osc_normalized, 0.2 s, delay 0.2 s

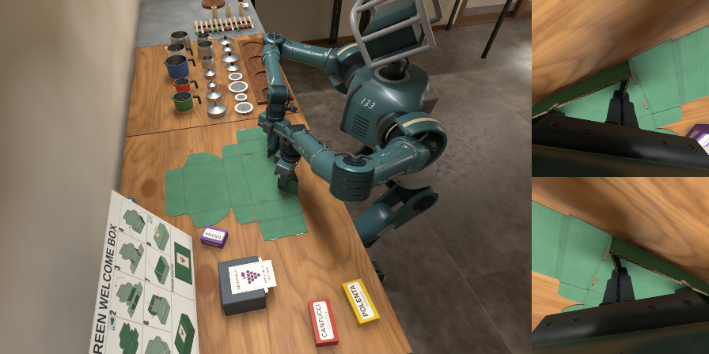R 380 -99 835, 14 8 -99, -65 76 -2, 2. L 377 81 833, 14 -8 -99, 61 79 2, 2. Base. Camera 574 838 1685, -12 -67 -73, -98 20 -2

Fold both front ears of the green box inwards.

[0.021, -0.062, 0.000, 0.002, -0.007, -0.292, 0.99, 0.018, 0.059, 0.000, -0.010, -0.016, 0.309, 1.00, 0.000, 0.000, 0.000]
